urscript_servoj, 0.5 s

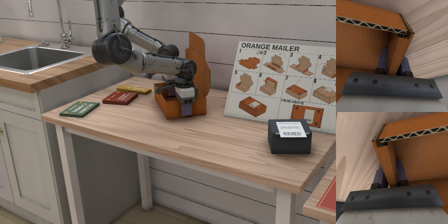R joints 2 17 -57 85 12 -72 27, 250 -75 809, 0 0 -100, -46 89 0, 20. L joints -33 -2 -11 97 -9 -65 39, 137 149 808, 0 0 -100, -45 89 0, 20. Torso joints 618. Base. Camera 572 -1533 1395, -24 90 -36, 97 24 -6
servoj([0.0363, 0.2902, -0.9941, 1.4819, 0.2023, -1.2619, 0.4753]) # right
rq_move(200) # right
servoj([-0.5765, -0.0409, -0.1987, 1.6957, -0.1576, -1.1396, 0.6826]) # left
rq_move(200) # left
set_torso([0.618])
set_base([0.000, 0.000, 0.0000])

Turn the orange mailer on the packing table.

servoj([0.0726, 0.2513, -1.0142, 1.4383, 0.2070, -1.2671, 0.4319]) # right
rq_move(201) # right
servoj([-0.5736, -0.0582, -0.1795, 1.6958, -0.1620, -1.1399, 0.7116]) # left
rq_move(201) # left
set_base([0.000, 0.000, 0.0003])
